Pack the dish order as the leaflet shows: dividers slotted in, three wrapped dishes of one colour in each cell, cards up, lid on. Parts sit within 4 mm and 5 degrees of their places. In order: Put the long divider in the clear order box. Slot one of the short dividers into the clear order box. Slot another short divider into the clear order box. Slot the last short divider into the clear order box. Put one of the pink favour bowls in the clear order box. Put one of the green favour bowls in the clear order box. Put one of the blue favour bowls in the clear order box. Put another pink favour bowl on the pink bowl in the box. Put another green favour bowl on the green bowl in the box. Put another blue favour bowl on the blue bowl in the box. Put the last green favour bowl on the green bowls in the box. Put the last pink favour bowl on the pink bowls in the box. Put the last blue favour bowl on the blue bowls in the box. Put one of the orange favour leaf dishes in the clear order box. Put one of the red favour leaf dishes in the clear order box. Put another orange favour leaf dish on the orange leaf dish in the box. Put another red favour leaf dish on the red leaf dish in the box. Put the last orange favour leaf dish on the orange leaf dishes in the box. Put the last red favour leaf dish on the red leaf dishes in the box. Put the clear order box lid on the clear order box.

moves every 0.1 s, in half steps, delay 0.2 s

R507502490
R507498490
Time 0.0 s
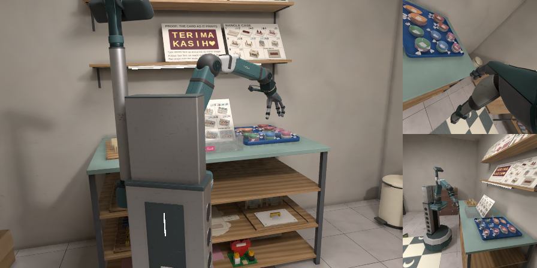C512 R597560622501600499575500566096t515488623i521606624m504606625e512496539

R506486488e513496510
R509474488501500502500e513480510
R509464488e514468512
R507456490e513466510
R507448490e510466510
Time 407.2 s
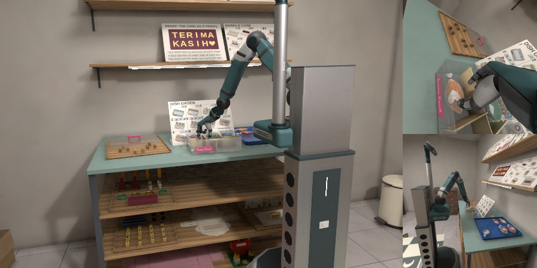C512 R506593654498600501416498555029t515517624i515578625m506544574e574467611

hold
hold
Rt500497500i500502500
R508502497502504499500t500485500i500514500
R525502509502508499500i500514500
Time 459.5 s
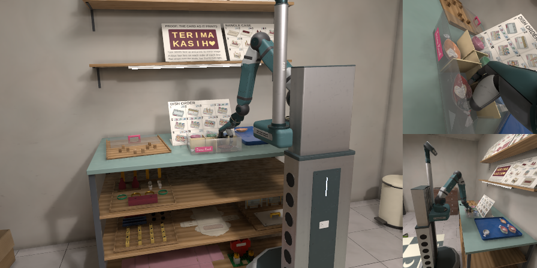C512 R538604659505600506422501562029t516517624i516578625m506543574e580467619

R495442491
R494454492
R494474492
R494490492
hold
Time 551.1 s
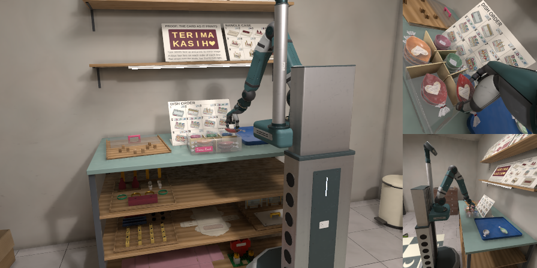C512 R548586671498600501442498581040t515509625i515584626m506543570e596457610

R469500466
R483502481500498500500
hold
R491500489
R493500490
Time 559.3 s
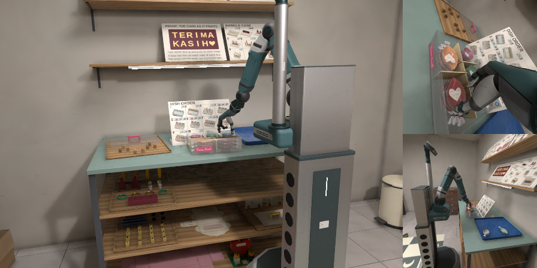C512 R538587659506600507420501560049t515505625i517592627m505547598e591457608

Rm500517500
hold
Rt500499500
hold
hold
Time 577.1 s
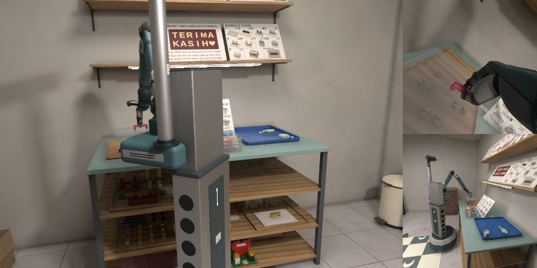C512 R415574660491599509471489595008t515533624i522556626m505557625e455459573

B456501491
B449501492
B442500496
R490496480502500499500 B438501494
B435501491
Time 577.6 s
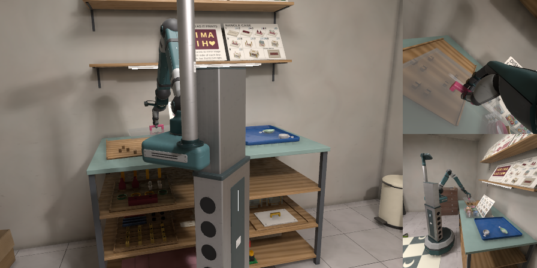C512 R441575653490599508473489596008t515533624i522556626m505557625e474459564

B431501492
B429501493
B430501493
R493502498 B430501493
B430501492
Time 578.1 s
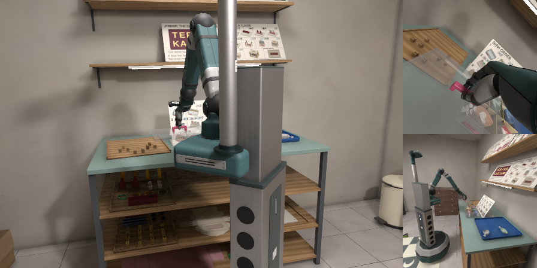C512 R475573634490599509475489596008t515533624i522556626m505557625e507458545

B433501494
B438501495
B443501496
B450500497
B456500497
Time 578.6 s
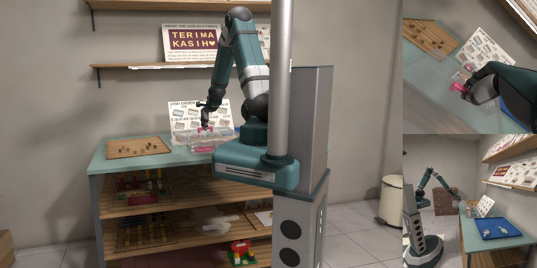C512 R508571613491599511478487597008t515533624i522556626m505557625e538459528

B463500496
B472500497
B481500498
B489500499
hold
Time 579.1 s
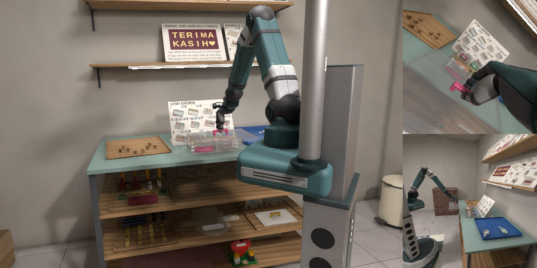C512 R527573606491599510479488597008t515533624i522556626m505557625e557460518

hold
hold
hold
hold
hold
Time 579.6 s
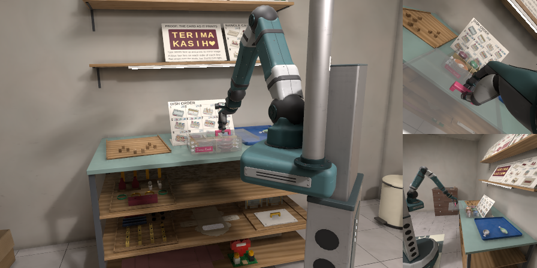C512 R529574605491599510479489597008t515533624i522556626m505557625e560460517

hold
hold
hold
R499502508
R495502526
R492502549498502501500
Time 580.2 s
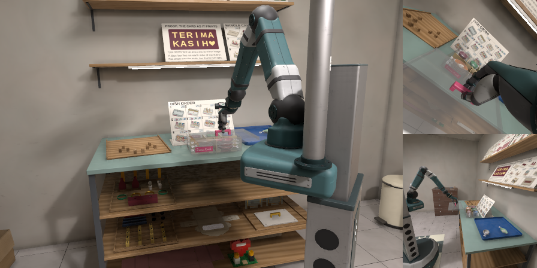C512 R529573605491599510479489597008t515533624i522556626m505557625e560460517

R489502574498504501500
R488500593498504501500
R487500601498504501500
R488500603500506503500
R488502605
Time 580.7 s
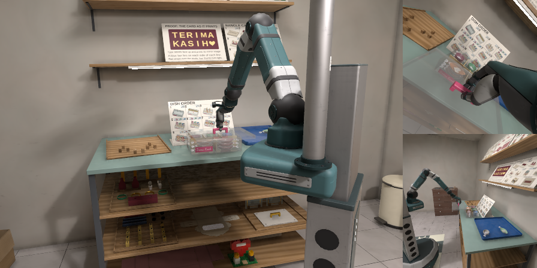C512 R526574620491599508481490598008t515533624i522556626m505557625e558466526

R488502605500504503500
R486502607498504501500
R487500601501504502500
R488500595501504502500
R489500581
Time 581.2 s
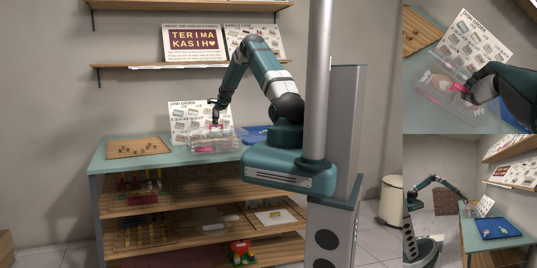C512 R522574645490599507486492599008t515533624i522556626m505557625e554482542

R492502559501502502500
R497500535
R499500516
hold
R500500500
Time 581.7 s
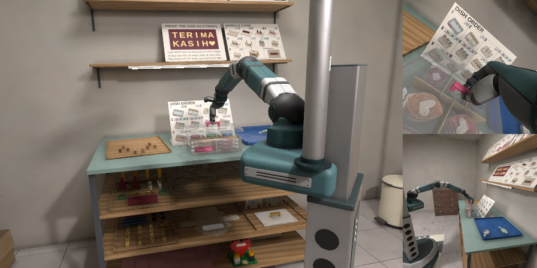C512 R519574667489599506488493599008t515533624i522556626m505557625e553501553

hold
R500504500
R501512502
R502520503498502501500
R502524503
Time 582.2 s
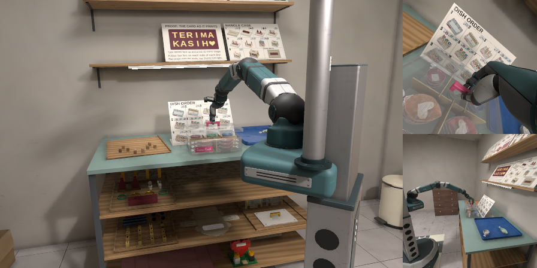C512 R519574667489599507488492599008t515533624i522556626m505557625e553501553

R502524503
R501520504
R500514503
R500510500
hold
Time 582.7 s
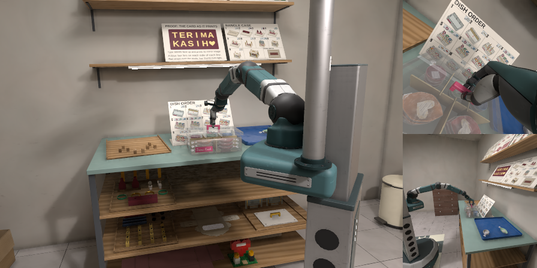C512 R519579668488599506489492599008t515533624i522556626m505557625e552505555

hold
hold
R500502500
R500506500
R500510500
R500510500
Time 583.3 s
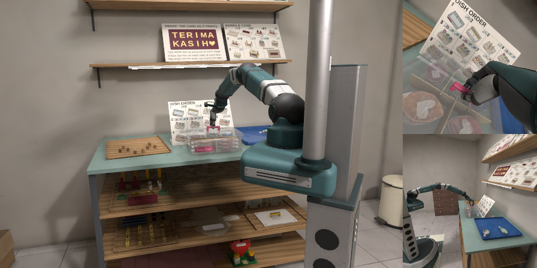C512 R519581668488599506489492599008t515533624i522556626m505557625e552506555

R499510498
R499510498
R500512500
R500512500
R502512499
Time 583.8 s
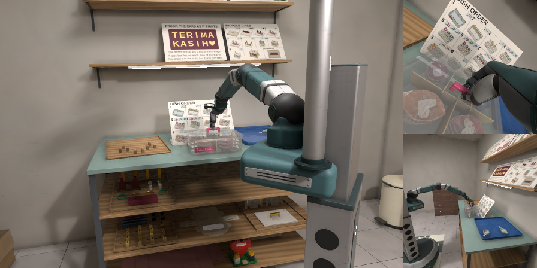C512 R519583668488599506489492599008t515533624i522556626m505557625e552507555

R502510499
R502510499
R500510500
R500508500
hold
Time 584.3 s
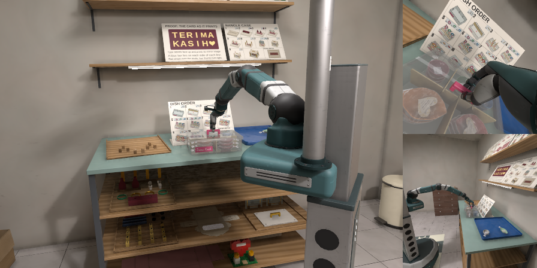C512 R519586668488599506489492599008t515533624i522556626m505557625e552508556

hold
R500504500t502517494i499488495m500495497
Rt500502500i500499500m500499500
Rt500498500i500502500m500502500
Rt500496500i500504500m500504500
Rt500492499i500511499m500509500
Rt500481499i499522499m500518500
Rt500486500i499518500m500515500
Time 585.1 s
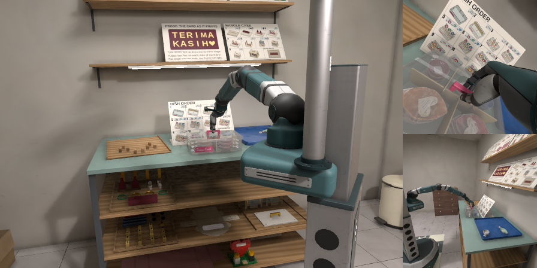C512 R519587668488599506489492599015t515530625i522559626m505561625e552509556

Rt500493500i499510500
R500494500i500502500m499503500
R500484500
R500466500
R500446500
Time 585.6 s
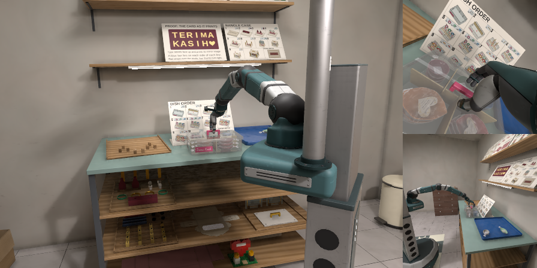C512 R519586668488599506489492599047t515515624i521578626m505577625e552509556

R501432494
R505426484
R510430467
R514444449
R513460445
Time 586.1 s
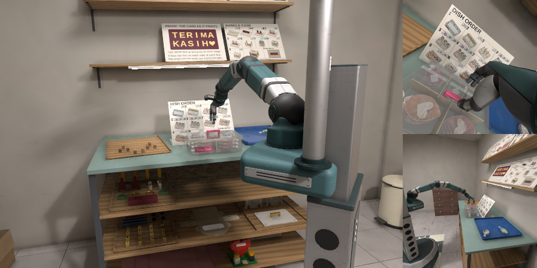C512 R520570666488599507489492599047t515516624i521578626m504577625e553500552

R510474454497500500500
R508484471
hold
hold
hold
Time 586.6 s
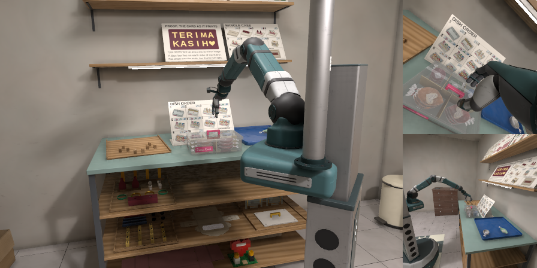C512 R523561655488599506489493599047t515516624i521578626m504577625e555483543

hold
hold
hold
hold
hold
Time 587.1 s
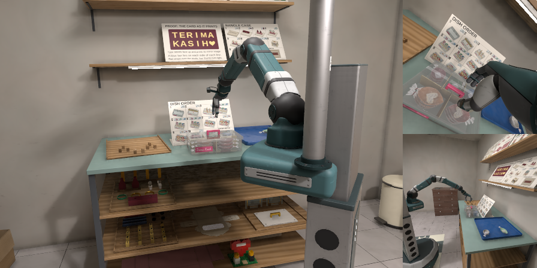C512 R523561655489599506489493599047t515516624i521578626m504577625e555483543

hold
hold
hold
hold
hold
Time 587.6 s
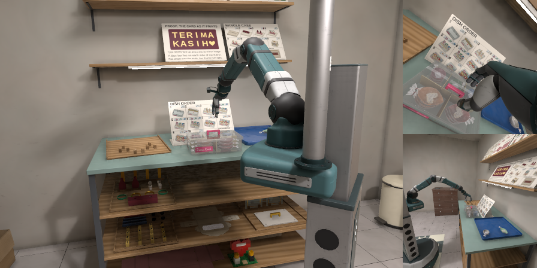C512 R523561655489599506489493599047t515516624i521578626m504577625e555483543

done
